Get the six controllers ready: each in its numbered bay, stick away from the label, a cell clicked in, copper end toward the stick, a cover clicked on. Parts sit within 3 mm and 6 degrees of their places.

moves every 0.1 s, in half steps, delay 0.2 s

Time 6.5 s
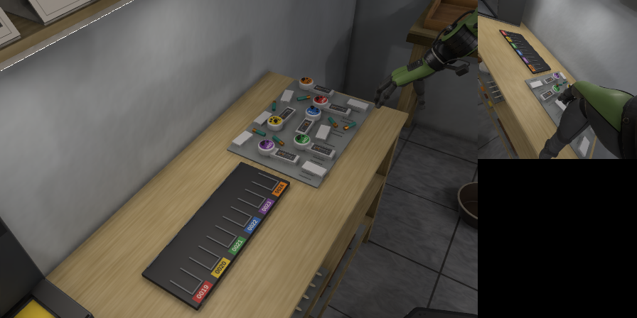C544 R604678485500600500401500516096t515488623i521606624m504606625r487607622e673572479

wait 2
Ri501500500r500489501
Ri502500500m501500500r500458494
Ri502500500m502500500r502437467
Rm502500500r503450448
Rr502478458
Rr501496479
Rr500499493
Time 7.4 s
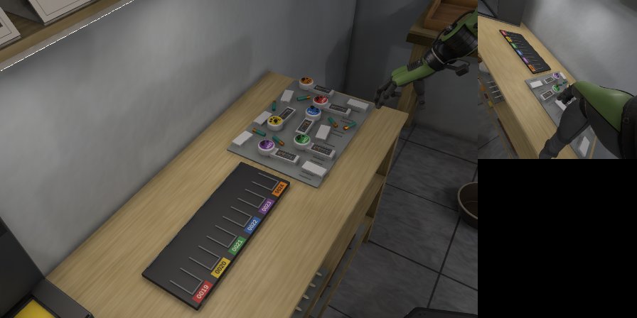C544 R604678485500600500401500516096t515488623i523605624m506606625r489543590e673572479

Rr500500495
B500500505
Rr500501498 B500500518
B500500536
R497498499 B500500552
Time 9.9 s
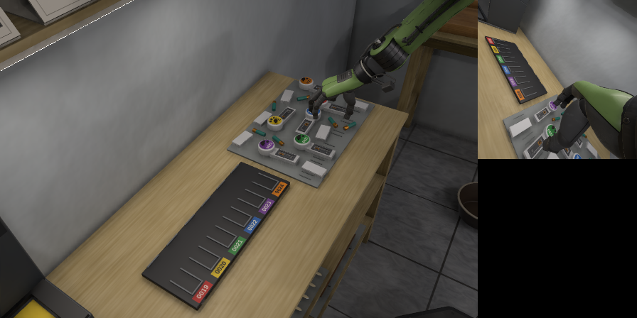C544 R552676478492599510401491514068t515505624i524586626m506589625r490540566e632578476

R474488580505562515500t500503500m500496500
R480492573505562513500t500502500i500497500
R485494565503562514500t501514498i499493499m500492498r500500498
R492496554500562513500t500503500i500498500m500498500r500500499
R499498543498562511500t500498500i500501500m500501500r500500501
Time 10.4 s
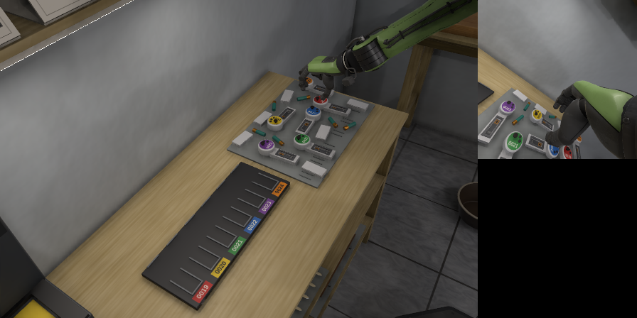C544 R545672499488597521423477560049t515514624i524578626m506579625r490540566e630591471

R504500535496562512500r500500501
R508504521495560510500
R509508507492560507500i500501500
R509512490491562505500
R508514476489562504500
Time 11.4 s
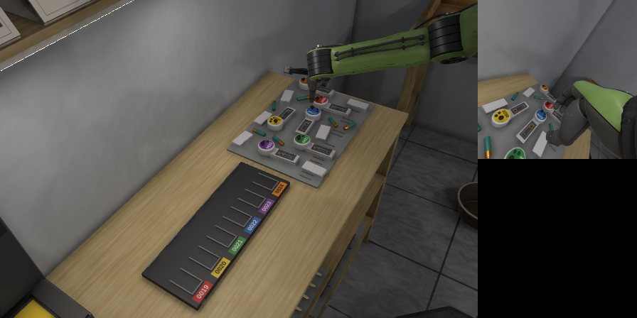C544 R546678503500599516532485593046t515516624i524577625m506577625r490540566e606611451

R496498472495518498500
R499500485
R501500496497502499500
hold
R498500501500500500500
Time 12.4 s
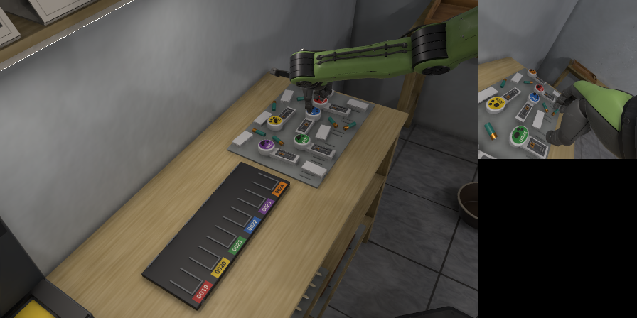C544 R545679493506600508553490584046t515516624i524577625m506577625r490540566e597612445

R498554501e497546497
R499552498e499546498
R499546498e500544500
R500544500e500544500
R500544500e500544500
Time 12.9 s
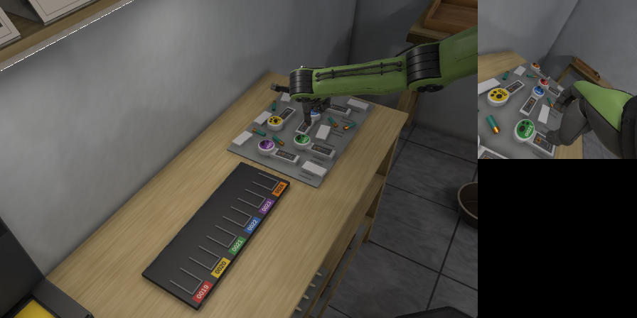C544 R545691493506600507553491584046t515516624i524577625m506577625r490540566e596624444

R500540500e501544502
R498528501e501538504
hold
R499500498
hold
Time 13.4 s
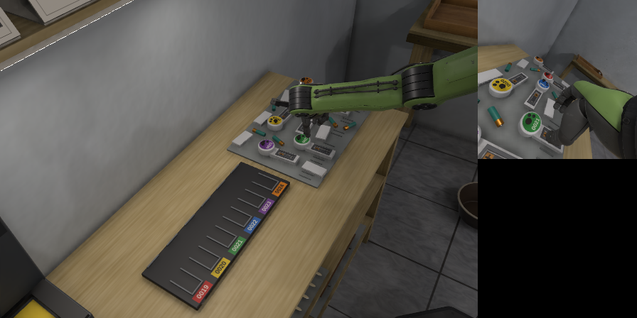C544 R545703493506600508553490584046t515516624i524577625m506577625r490540566e597636445

hold
hold
R504512501
R506524500498500501500
R510542498496502501500
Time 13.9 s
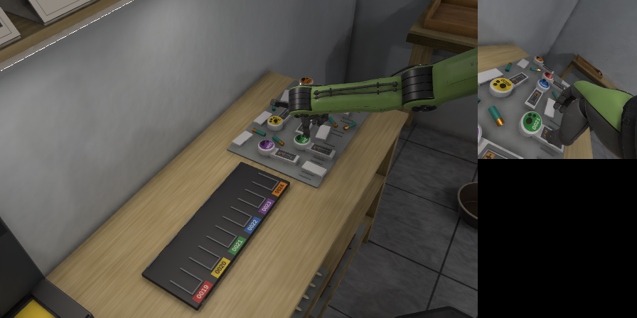C544 R545703493506600508553490584046t515516624i524577625m506577625r490540566e597636445

R510556498492502503500
R508562499491500505500
R504556501492498507500
R502540499
R501524497498500505500
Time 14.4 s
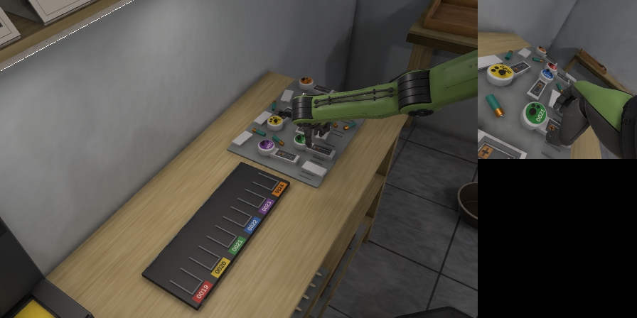C544 R547713493505600504554494584046t515516624i524577625m506577625r490540566e594637441

R500514500
R500506500499500503500
R500502500
hold
hold
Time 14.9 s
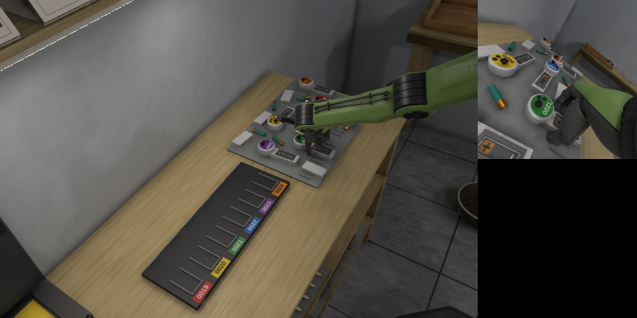C544 R547722492500600500554500584046t515516624i524577625m506577625r490540566e591637439

hold
Rt500505500i500495500m500495500
hold
Ri500495500
Rt500504500i500495500m500496500
Ri500495500m500496500
Rt500503500i500495500m500496500
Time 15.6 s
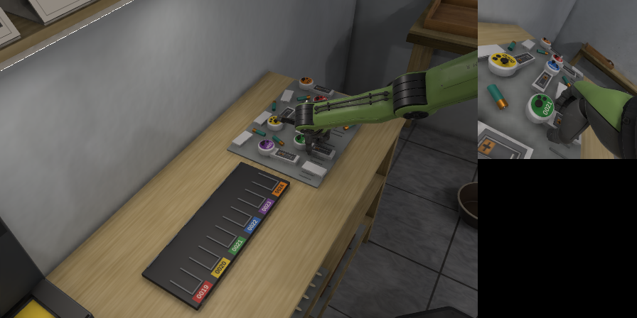C544 R548722492500600500554500584037t515520624i524572625m506573625r490540566e591637439

Rt499500500i500500499m500495500
Rt500503500i500498500m500499500
Rt501511498i499494499m500496499r500500498
Rt501520495i499490498m500493497r500500497
R500496500500500500500t502521494i499489497m500491496r500500497
R500490500502500499500t502522494i499487496m500489496r500500497
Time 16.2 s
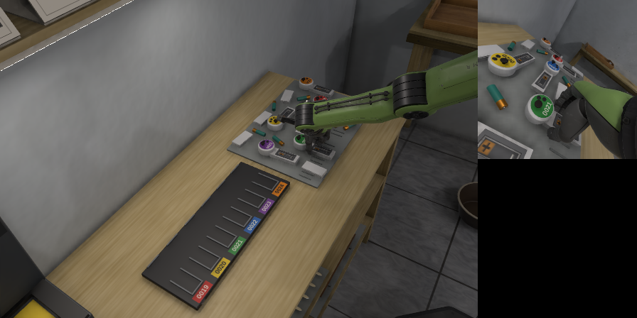C544 R548722492500600500554500584031t515523624i524568626m506569625r490540566e591637439

R498472501505502496500r500500497
R496450499507502495500i498488497m499490497r500500497
R490430489508506493500r500501497
R485418471506512493500
R484430450502522495500r500501497
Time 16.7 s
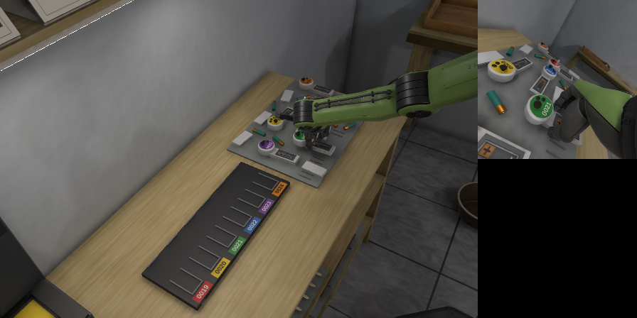C544 R547717493502600502554497584029t515524624i524567625m507568625r490540561e594637441

R485464431499534498500
R488490432497534499500
R492498450497524499500r500501499
R496498472497512499500
hold
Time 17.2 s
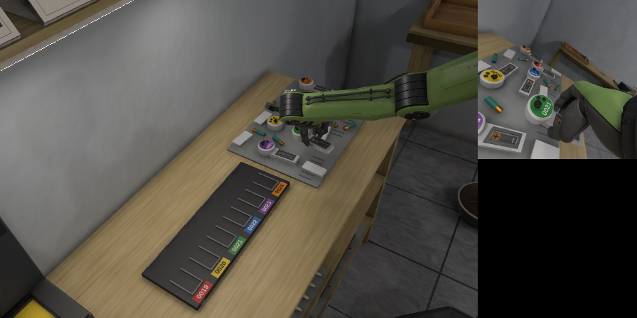C544 R544702479507600504571492570029t515524624i523567626m506568625r490542557e591637439

hold
R498498501
hold
hold
B500500501
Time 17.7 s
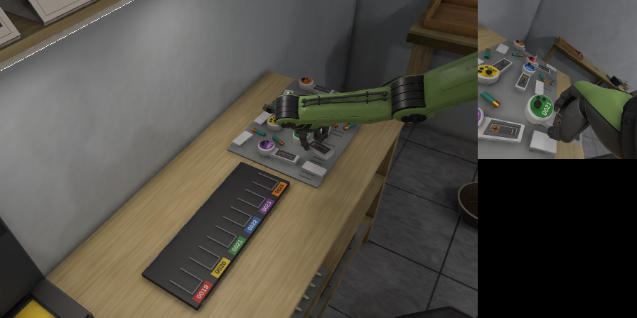C544 R543702476508600503575492566029t515524624i523567626m506568625r490543556e589637437

B500500510
B500500525
R499500496 B500500542
B500500555
R499498496 B500500563
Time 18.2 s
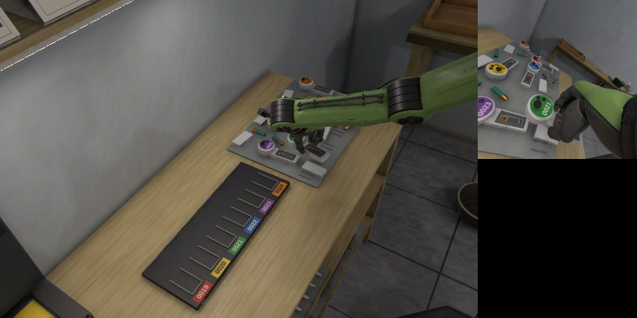C544 R537702470507600503572492569029t515524624i523567626m506568625r490543556e586637435

B500500566
B500500564
R502498499 B500500557
B500500544
B500500527
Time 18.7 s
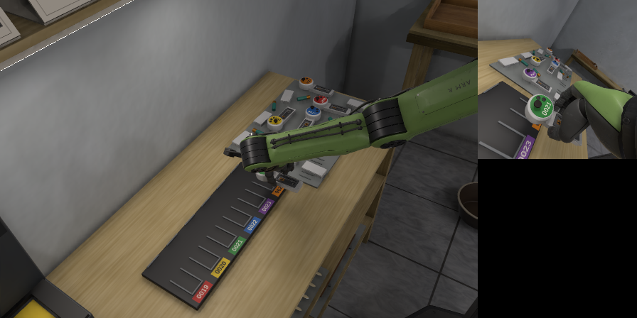C544 R516702442507600505555492583029t515524624i523567626m506568625r490543556e570637417

R501500504 B501500510
B508500499
B521500495
B534500493
B546500492
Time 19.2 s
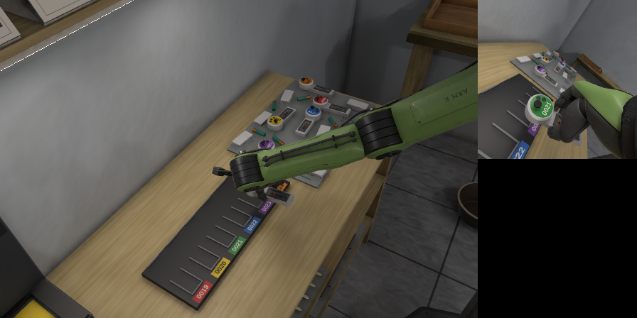C544 R508702429506600505548492588029t515524624i523567626m506568625r490543556e564637408

R494502496 B554499490
B559499489
B562499489
B561499490
B555500491
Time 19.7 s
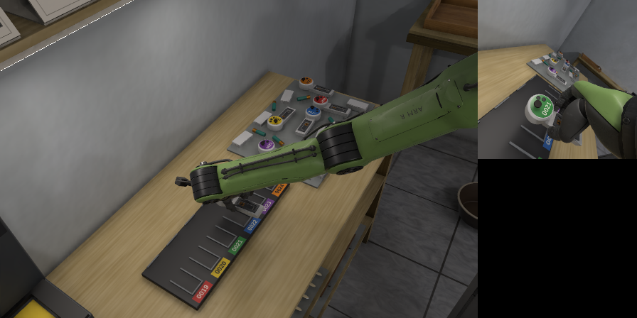C544 R486702420506600505551492586029t515524624i523567626m506568625r490543556e544637399

B548500493
B537500493
B524500494
B510500498
hold
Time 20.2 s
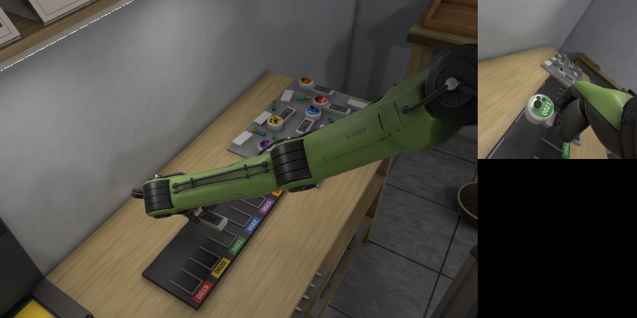C544 R465703413507600505553492584029t515524624i523567626m506568625r490543556e521637389

hold
hold
hold
R504508501502500499500
R515518505503500501500
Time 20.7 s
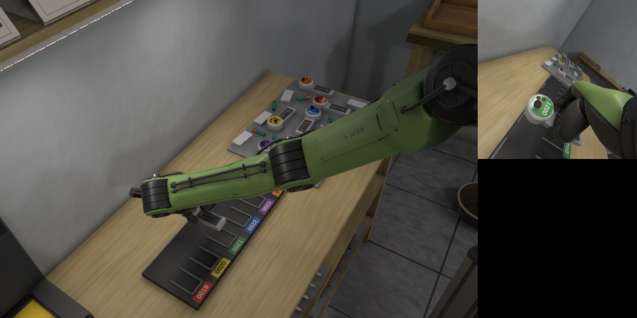C544 R465702413507600505554492584029t515524624i523567626m506568625r490543556e519637388

R522538507502500506500
R522552507503500508500
R514550503500500506500
R504538501498500505500
R499522498
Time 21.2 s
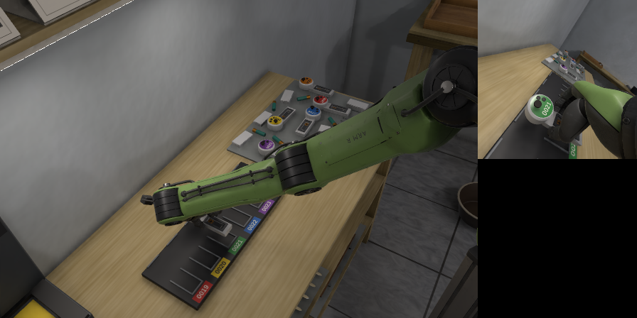C544 R468710414504600507554492584029t515524624i523567626m506568625r490543556e523640388

R499512498499500503500
hold
R500500500
hold
hold
R500502500
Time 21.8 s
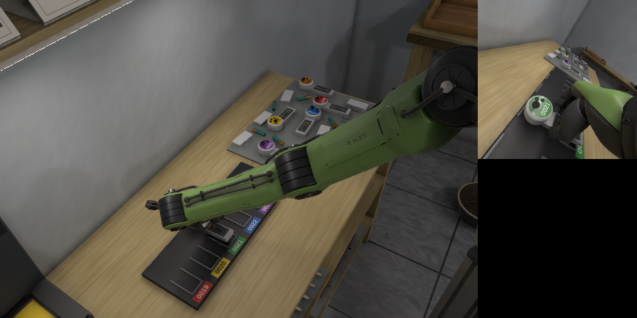C544 R469716414501600505554495584029t515524624i523567626m506568625r490543556e523641387

R502504499
R502508499499500503500
R502512499
R502512499499500503500
R500510500
R502506499
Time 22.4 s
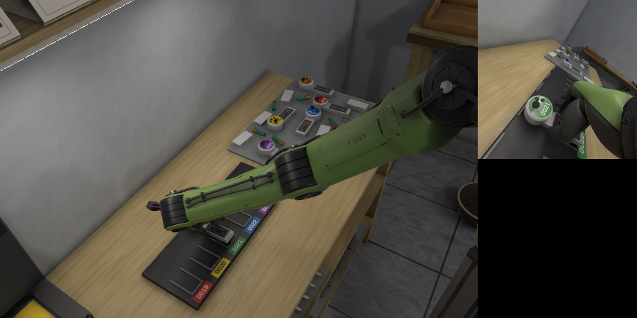C544 R469717414500600505554496584029t515524624i523567626m506568625r490543556e523641386

R500504500501500502500
R500502500
hold
hold
hold
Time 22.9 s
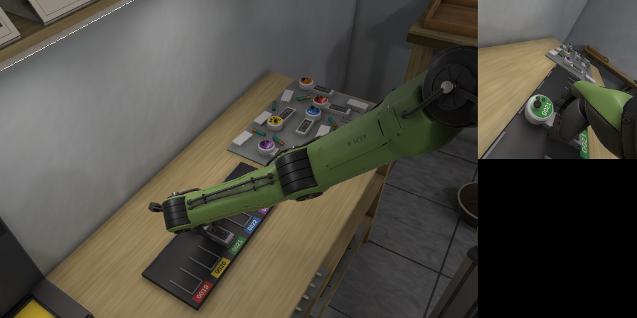C544 R469719414498600505554497584029t515524624i523567626m506568625r490543556e523641386

Rt501516496i499491498m500493498
Rt500506499i500497499m500497499
Rt500499500i500501500m500501500
Rt500498500i500502500m500502500
Rt500497500i500503500m500504500
Rt500496500i500504500m500505500
Rt500494500i500508500m500509500r500498504
Rt500496500m500506500r500499505
Rt500498500r500500506
Rr500499506
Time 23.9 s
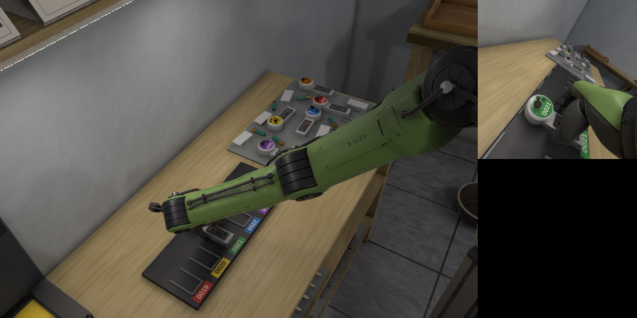C544 R469720414498600505554497584038t515519624i524572626m506573625r490543556e523641386

hold
R500492500r500499503
R499480498502500499500
R497456497506500498500
R494438500507498495500
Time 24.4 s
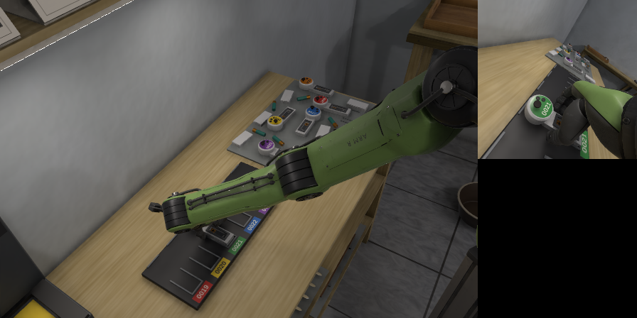C544 R469719414498600505554497584047t515516624i524578626m506577625r490540565e523641386

R485436518505486496500
R476448539502472495500
R467470557498460494500
R466490564498456494500
R471498560501458496500
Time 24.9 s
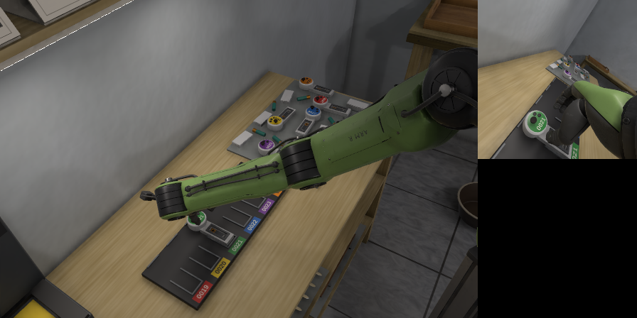C544 R466705418500600509545492589047t515516624i524578626m506577625r490540566e526640393

R475496549501464496500
R484496533501476497500
R490496519502486499500
R496498508
R499498503500498500500
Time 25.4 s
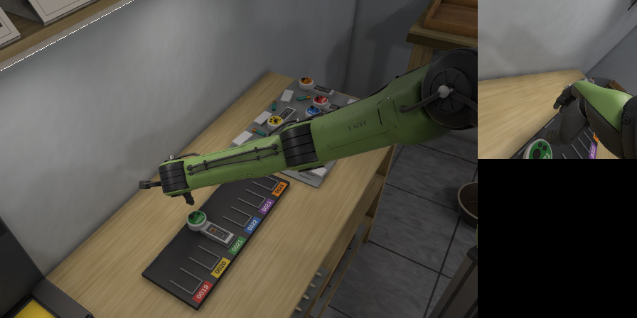C544 R458703432502600509512491599047t515516624i524578626m506577625r490540566e526636400

hold
hold
B500500496
R502500499 B500500485
B500500469
R503500503 B500500454
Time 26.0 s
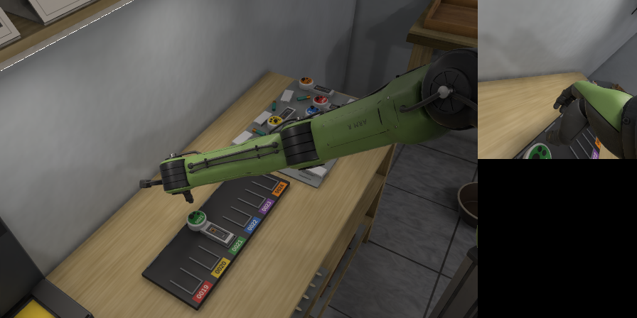C544 R458703434502600509509491599047t515516624i524578626m506577625r490540566e526636401

R501500504500500500500 B500500442
R501500504 B500500434
B500500430
B500500430
B500500434
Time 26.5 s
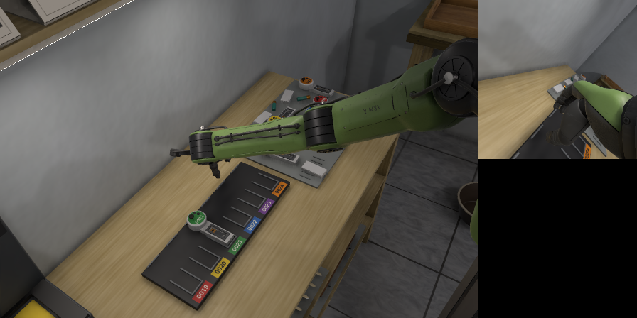C544 R476703455504600509524490597047t515516624i524578626m506577625r490540566e540636414

B500500441
B500500452
B500500466
R499498496 B500500482
hold
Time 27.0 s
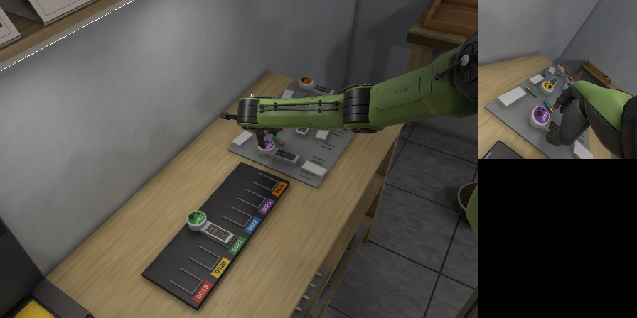C544 R513703485506600508548490587047t515516624i524578626m506577625r490540566e562636427

R497500497
hold
hold
hold
R502510499498500501500
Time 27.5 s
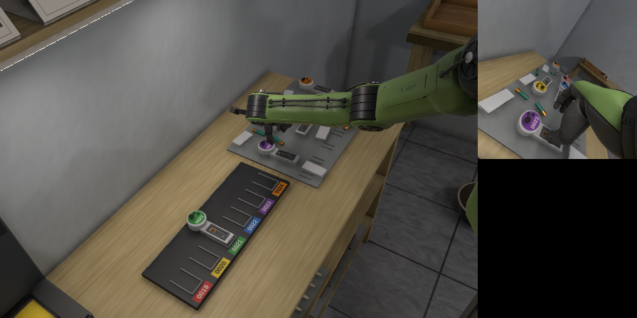C544 R517703487506600507551491586047t515516624i524578626m506577625r490540566e565636428

R503524501
R504542501495500504500
R506558500494500507500
R506560500495500508500
R504552501495498508500
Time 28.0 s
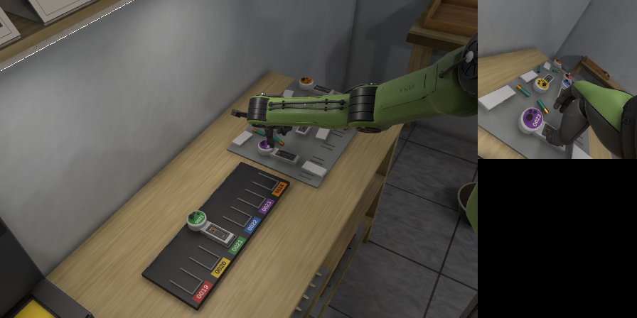C544 R518708487505600505551493586047t515516624i524578626m506577625r490540566e563636427

R502538499496498506500
R500524500498500505500
R500512500
R500506500
R502502499500498500500
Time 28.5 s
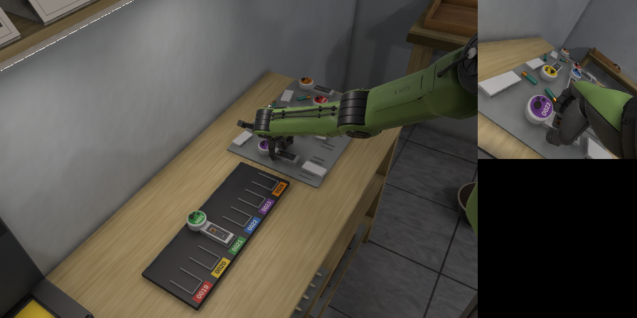C544 R518721487498600500550501586047t515516624i524578626m506577625r490540566e557636424

R500500500
R500500500500500500500
hold
hold
Rt500504500i500495500m501496500
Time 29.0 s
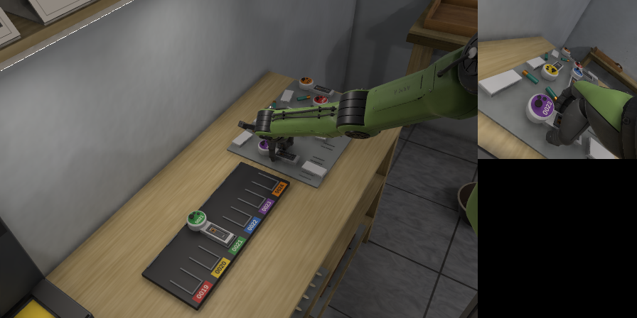C544 R519722487498600500550501587047t515516624i524578626m506577625r490540566e557636424

Rt500505500
Rt500505500i500494500m500495500
Rt500504500i500494500m500495500
Rt500504500i500494500m500495500
Rt500504500i500499500m500495500
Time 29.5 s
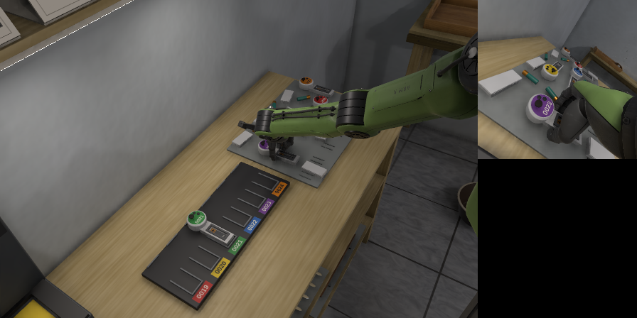C544 R519722487498600500550501587038t515520624i523573626m507573625r490540566e557636424

Rt500501500m500495500
Rt500504499i500496499m500499499
Rt501512497i499491498m500495498r500500498
Rt501520495i499488497m499492497r500500497
R499498498t502522494i499488497m499491497
R499492498502500499500m499490497r500500497
R498480501503500497500r500500497
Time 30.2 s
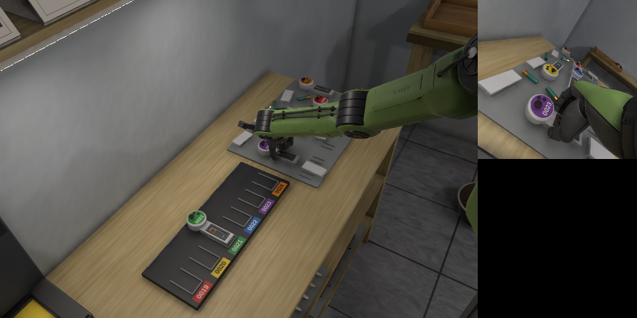C544 R519722487498600500550501587030t515524624i524568625m507569625r490540565e557636424

R496458501507502495500i498488497
R490436497509504495500r500501497
R487422475508510493500
R482422451504518494500
R485450429501526497500r500501498
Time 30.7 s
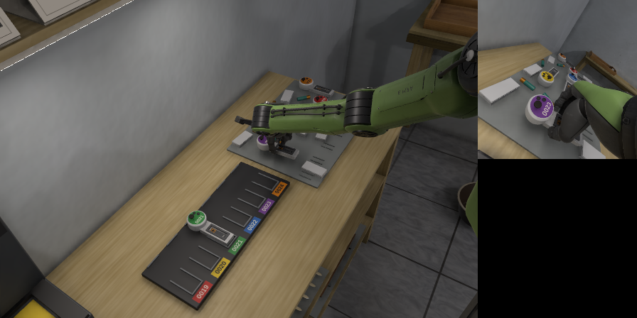C544 R518715487500600504551497586029t515524624i524568626m506568625r490540560e562637426

R489482419497528499500
R493498434496522499500
R495500457497516499500r500501498
R497500480
hold
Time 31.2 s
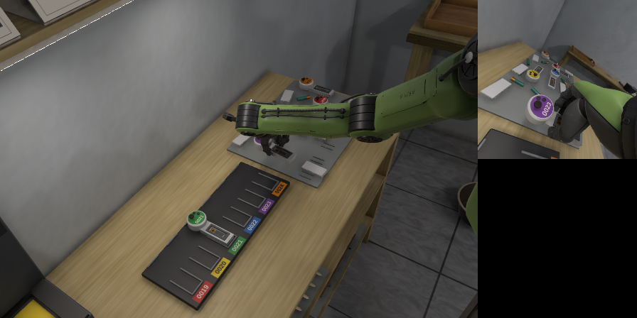C544 R515702471504600505567493574029t515524624i523567626m506568625r490542557e563640423

hold
hold
R499500498500500500500 B500500505
B500500519
B500500537
R497498497 B500500551
